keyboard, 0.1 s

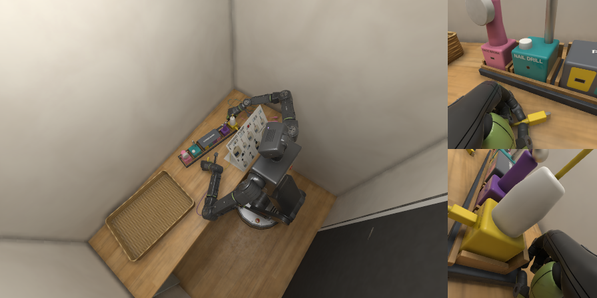R -40 1424 1003, -26 96 4, -92 -23 -31, 0, tips 17 37 107, 19 57 108, 7 43 75, -10 40 66, -21 39 59. L -231 1452 626, 3 85 53, 99 3 -10, 0, tips 17 -35 106, 19 -52 108, 7 -44 69, -10 -40 62, -22 -40 56. Base. Camera 1449, -6 89 45, 100 7 0

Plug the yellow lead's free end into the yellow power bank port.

L> f1 thumb 1 -4 -2 index 1 3 -2 middle 0 0 -1 ring 0 0 -2 little 0 -1 -2
